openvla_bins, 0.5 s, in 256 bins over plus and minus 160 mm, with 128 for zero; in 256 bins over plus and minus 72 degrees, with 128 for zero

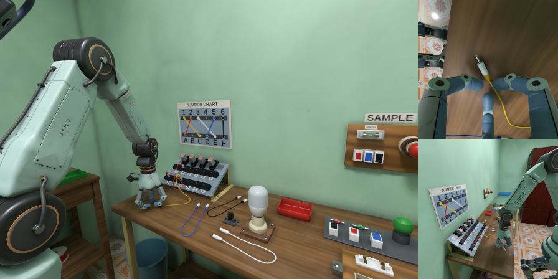R -235 274 784, 5 98 20, 69 -18 70, 18, tips 0 -17 133, 15 8 133, -15 8 132. Base. Camera 418, -5 -98 -19

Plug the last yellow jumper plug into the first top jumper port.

129 136 130 128 128 128 7 128 135 128 122 124 127 133 125 128 128 128 128
